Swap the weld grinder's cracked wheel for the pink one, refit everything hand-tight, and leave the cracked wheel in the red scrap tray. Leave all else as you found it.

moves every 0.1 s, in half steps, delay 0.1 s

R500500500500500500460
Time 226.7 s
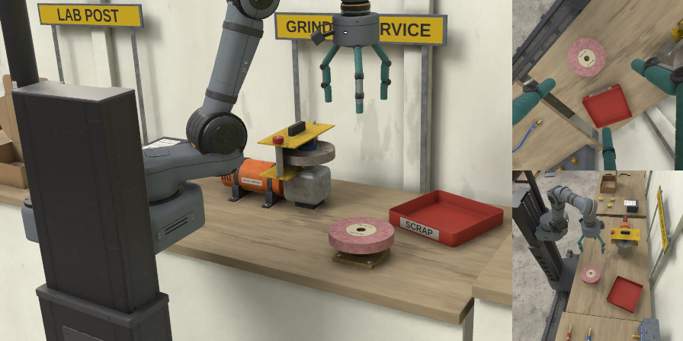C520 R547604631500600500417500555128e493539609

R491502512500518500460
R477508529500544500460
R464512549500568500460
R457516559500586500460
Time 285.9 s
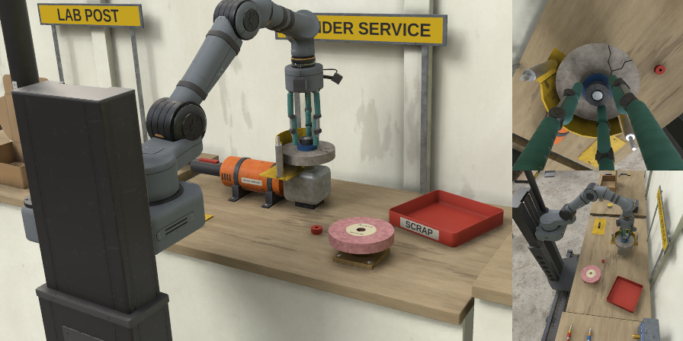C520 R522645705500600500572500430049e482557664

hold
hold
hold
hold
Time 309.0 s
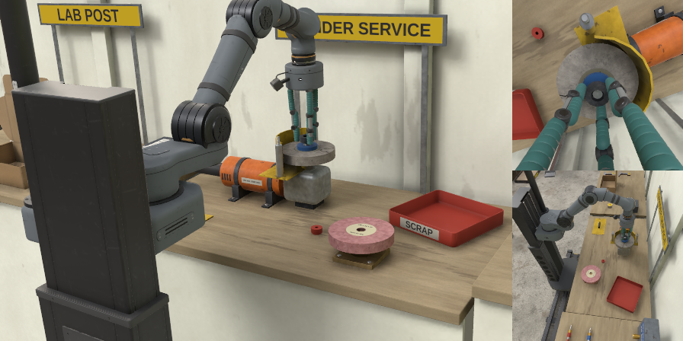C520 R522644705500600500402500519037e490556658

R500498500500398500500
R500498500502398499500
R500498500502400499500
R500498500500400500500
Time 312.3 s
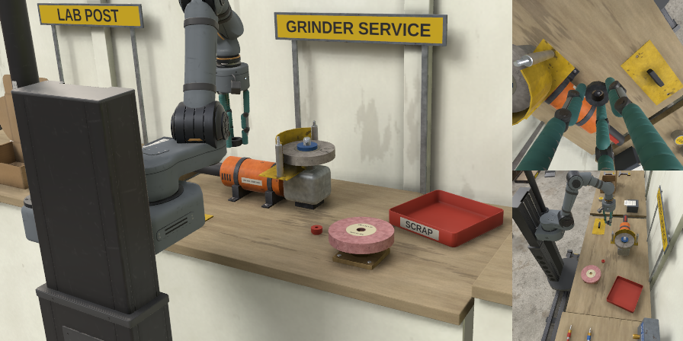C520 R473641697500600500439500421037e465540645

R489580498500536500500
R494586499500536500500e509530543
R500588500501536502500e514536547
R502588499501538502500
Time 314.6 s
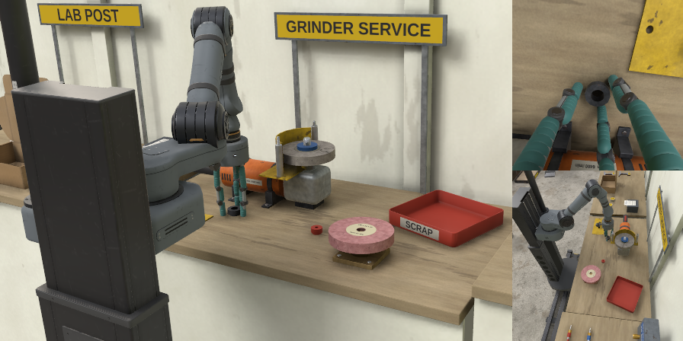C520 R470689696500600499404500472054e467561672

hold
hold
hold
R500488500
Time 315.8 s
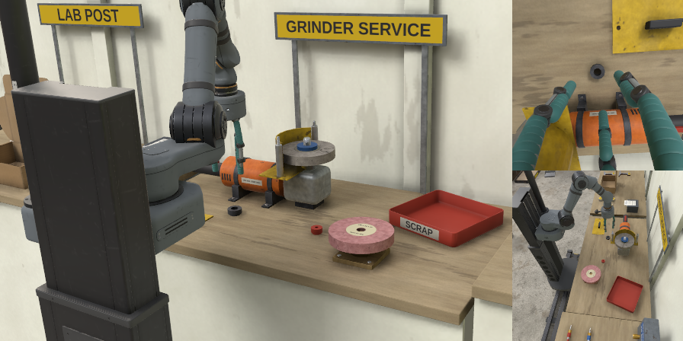C520 R470655696500600500400500493072e464544653

R536402506497528500500
R558416512497530500500
R581438515500532500500
R597458518500530500500
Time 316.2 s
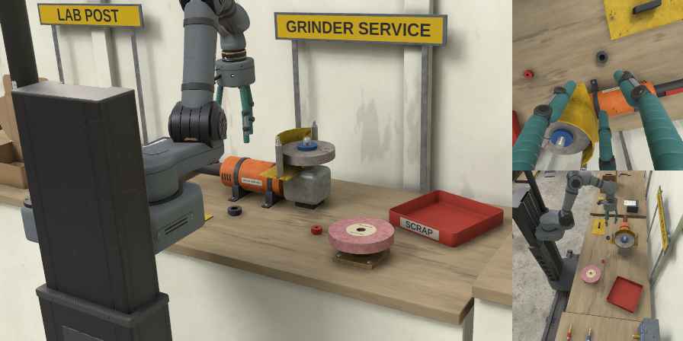C520 R478637697500600500401500511072e465540644

R606478519500528500500
R610494521499524498500
R611500520499524498500
R609506520500524500500
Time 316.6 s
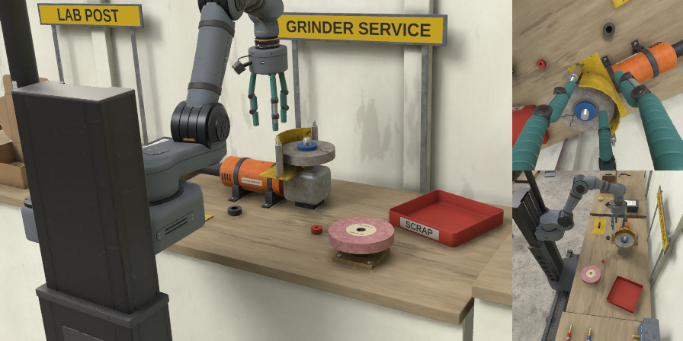C520 R502631702500600500406500534072e475544649

R602520517502526499500
R582540514500524497500
R547562510500522497500
R515572507502518499500
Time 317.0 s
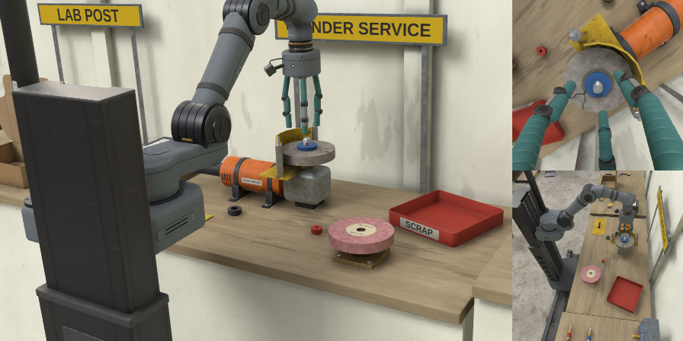C520 R520635705499600499413500549072e488554657

R500562503
R497540500
R499518498
hold
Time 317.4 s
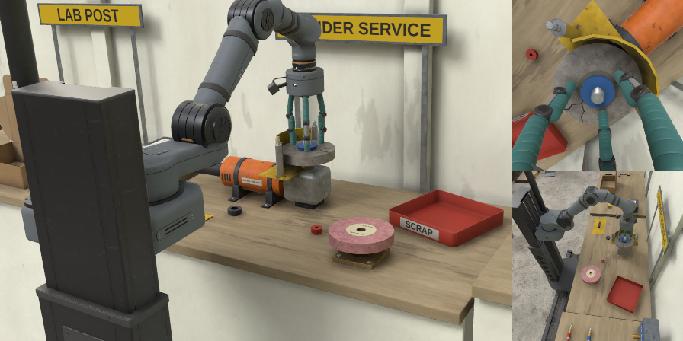C520 R522648705499600500417500555072e491557659

hold
R498500501500500500477
hold
hold
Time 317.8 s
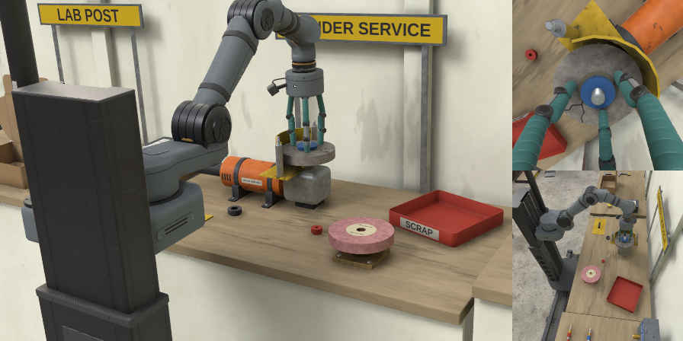C520 R522648705500600500417500555070e490557659

hold
hold
hold
R500500500500500500492
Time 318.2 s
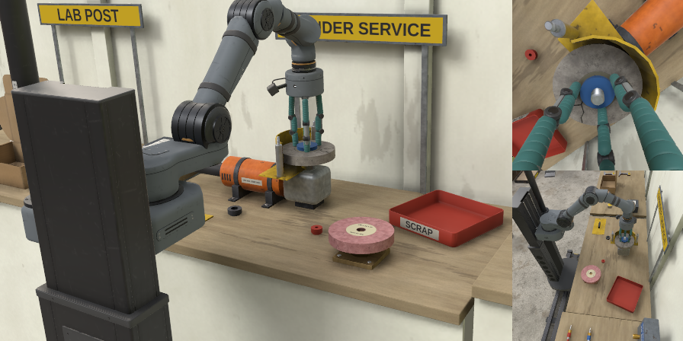C520 R522648705500600500417500555055e490557659

R500486500
R500470500
R500458500
R500454500500502500500
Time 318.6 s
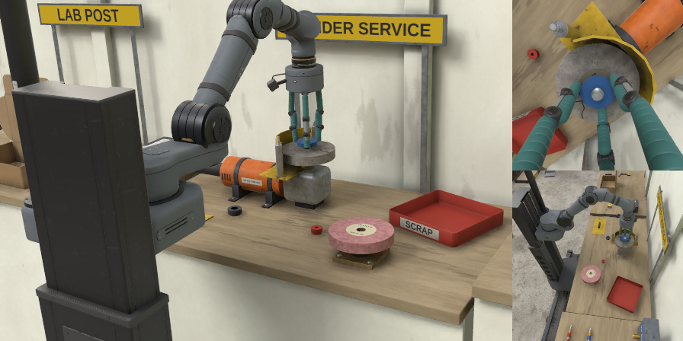C520 R522644705499600500417500555055e490556658

R491444502500508500500
R476432505499512498500
R443448510499516498504
R407476516500518500500
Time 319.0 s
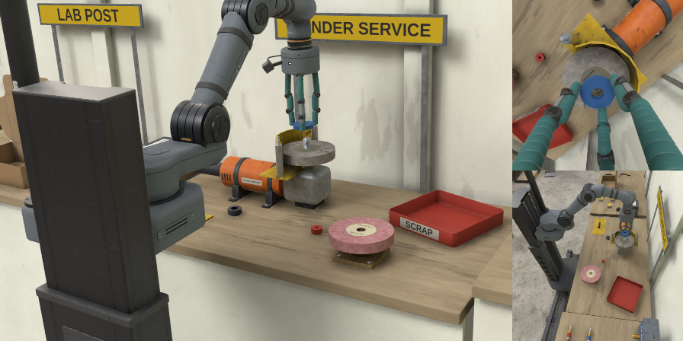C520 R519632706500600500421500561055e487553657

R389494522500518500500
R389498522498518501500
R391500518498518501500
R390500519500518503500
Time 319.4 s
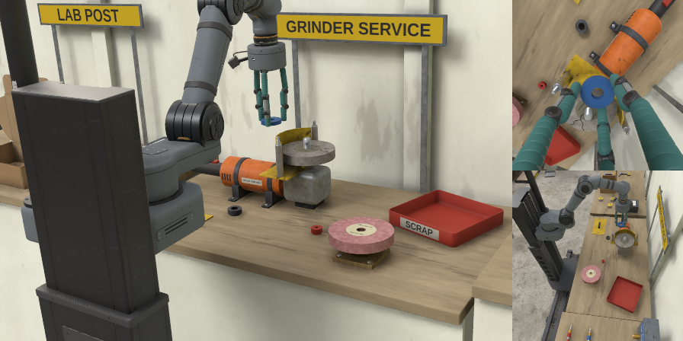C520 R496630711501600500430501571055e474547657

R391498520501516502500
R391500520500516500500
R393504519500518500500
R393510519500520503500
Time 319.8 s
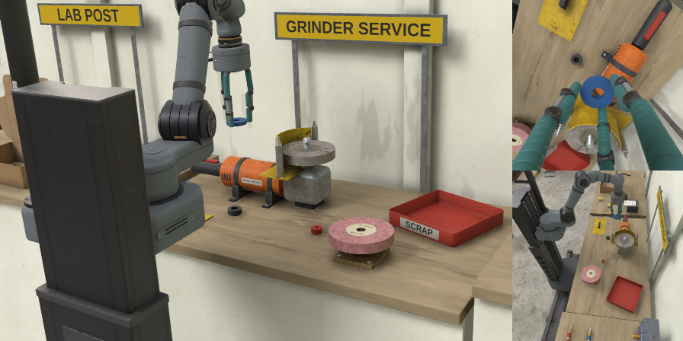C520 R475630714501600500438500579055e461544658

R397526518500520503500
R406548517500522500500
R426572514500524500500
R448590511501522502500
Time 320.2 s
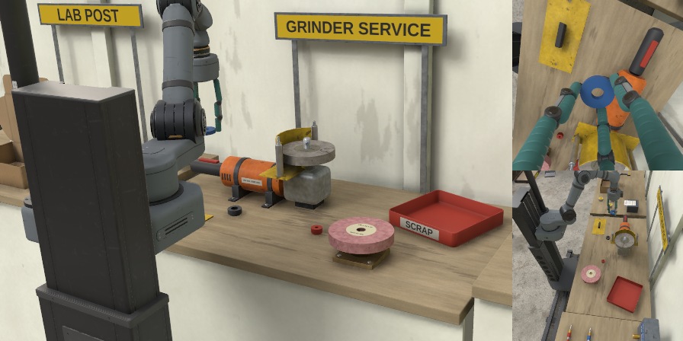C520 R451638719501600499453501588055e450545662

R474602505501520502500
R490606503501520502500
R498608501501520502500e506540542
R503608500502518499500e508548544
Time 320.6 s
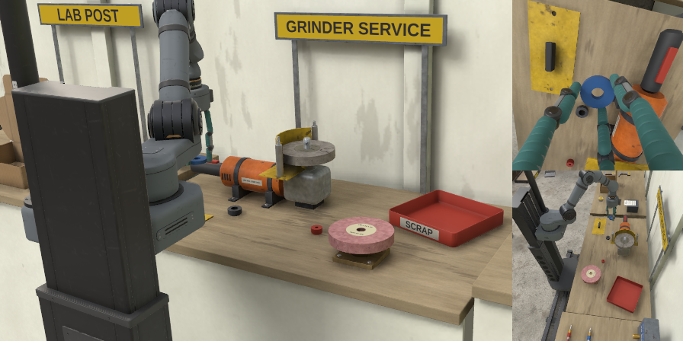C520 R445658720500600499465501594055e445550671

R506604501502516499500e505550544
R504596499501516502500
R503572500501510502500
R504548499502506499500
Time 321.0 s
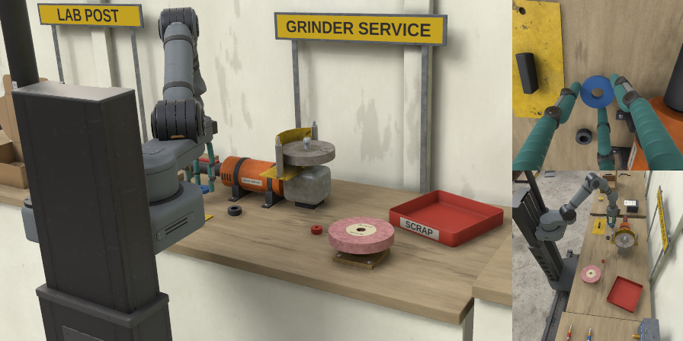C520 R445682720500600499479501598055e446562681

R503530500
R502524499
R500516500
hold
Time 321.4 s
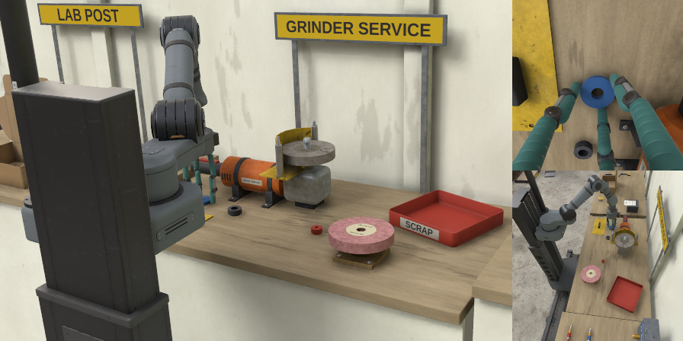C520 R445689720500600500480500598055e446567685

hold
R501502502500500500515
hold
hold
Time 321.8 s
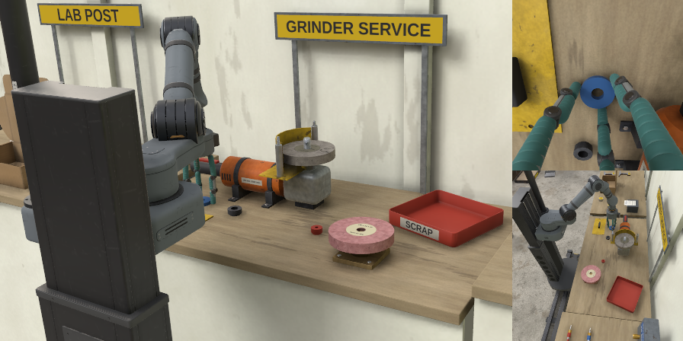C520 R446690720500600500480501598058e446567686

hold
hold
hold
hold
Re494496505
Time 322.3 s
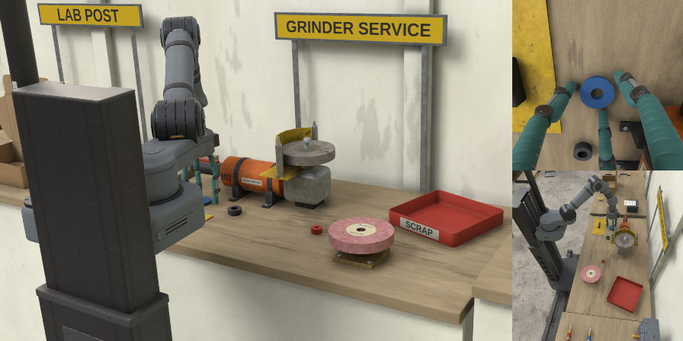C520 R446690720500600500480500598070e446567686

hold
Re486494508
hold
Re484496505
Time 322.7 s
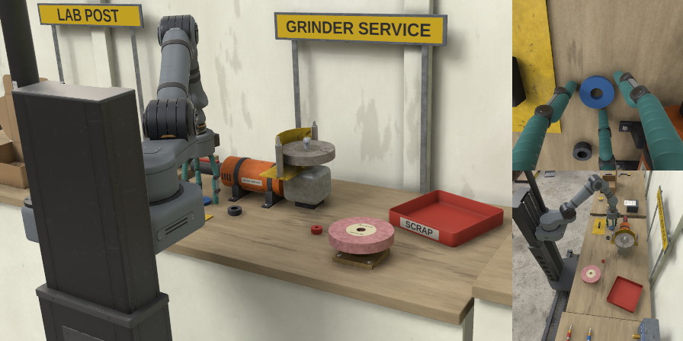C520 R446690720500600500480500598070e445567687

R502502499
Re484500502
hold
Re482502499
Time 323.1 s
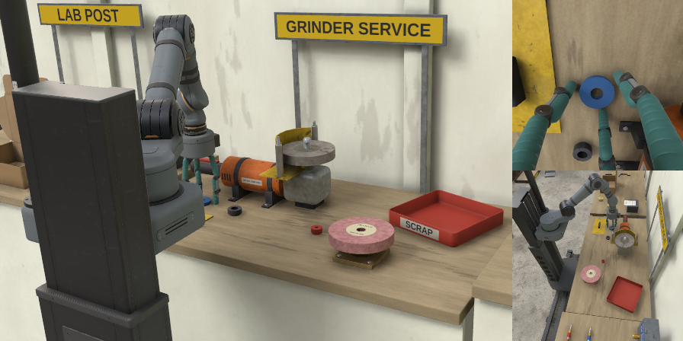C520 R446690720500600500480500598070e442566688

hold
Re482504493
Re481508491
R500498500e483506490
